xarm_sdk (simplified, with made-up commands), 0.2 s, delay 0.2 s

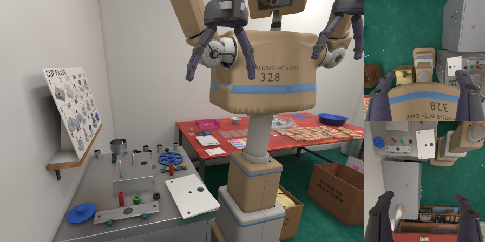R 310 -363 1391, -1 0 -100, 0 100 0, 126, tips 0 -74 146, 0 74 147. L 289 -16 1438, -1 0 -100, 0 -100 0, 126, tips 0 75 146, 0 -74 147. Base. Camera 680 -550 1409, -92 24 -30, 25 97 0
right.set_servo_cartesian([309.8, -362.6, 1391.2, 179.9, -0.4, 180.0])
right.set_gripper_position(850)
right.move_thumb(0.0, -74.4, 146.1)
right.move_index(0.0, 73.6, 146.7)
left.set_servo_cartesian([289.2, -15.6, 1438.4, -179.8, 0.4, 0.0])
left.set_gripper_position(850)
left.move_thumb(0.0, 74.6, 146.0)
left.move_index(0.0, -74.0, 146.6)
base.move(0.0, 0.0, 0.0)

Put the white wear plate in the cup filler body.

right.set_servo_cartesian([301.5, -362.7, 1393.2, 179.9, -0.1, 179.9])
left.set_servo_cartesian([280.7, -15.7, 1440.2, -179.8, 0.1, 0.0])
base.move(-88.7, -1.9, 0.2)
